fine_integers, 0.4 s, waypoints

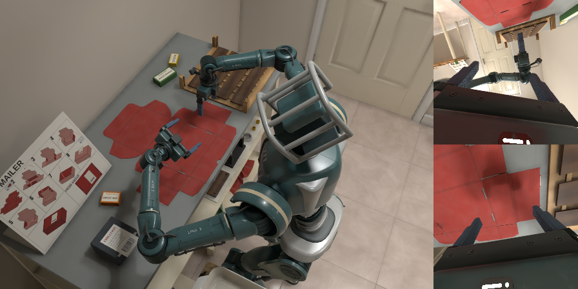R 532 -217 99, 0 8 -100, 10 -99 -8, 110. L 455 28 204, 0 -95 -30, 90 -13 42, 110. Base. Camera -162 762 1365, 34 -51 -79, -84 -55 0
53179,-21689,9888,-30583,-1464,-63,11000,45539,2796,20436,16511,10326,-7568,11000,0,0,0

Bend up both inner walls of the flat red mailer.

53175,-21685,9891,-30577,-1466,-59,11000,44929,5298,12608,23577,6158,-4043,11000,38,25,-5
